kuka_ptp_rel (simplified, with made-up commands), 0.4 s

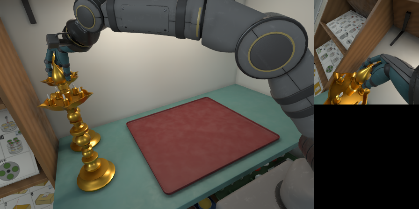R joints -49 30 -5 52 -9 40 27, 503 456 1259, 21 35 -91, 85 39 35, 11, tips -3 21 105, 27 51 105, 6 37 59. Torso joints 588. Base. Camera -20 394 1378, 82 -33 -47, -42 -90 -10

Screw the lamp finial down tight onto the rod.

PTP_REL {A1 -0.01, A2 -0.03, A3 -0.01, A4 0.05, A5 -0.01, A6 -0.02, A7 0.01}
GRIP(0.0)
SET_thumb({thumb_x 5.7, thumb_y -3.0, thumb_z -0.8})
SET_index({index_x -1.6, index_y 1.2, index_z -0.3})
